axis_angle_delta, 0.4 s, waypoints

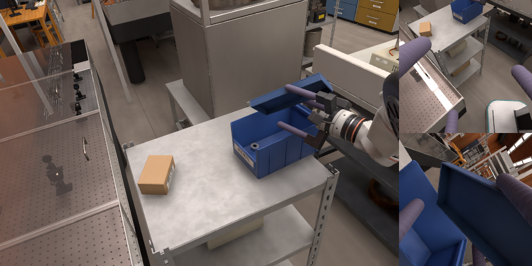R 430 -746 199, 88 -48 -4, 15 21 96, 105. L 425 51 401, 8 -85 -51, -98 -17 14, 116. Camera 358 -75 642, 38 -69 -62, -91 -39 -13

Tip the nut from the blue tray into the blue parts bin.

right position: -0.1 0.0 0.1; rotation: -0.70 -0.68 0.22 0.1; gripper: 9.2
left position: -0.1 0.0 0.0; rotation: -0.37 -0.90 0.24 0.1
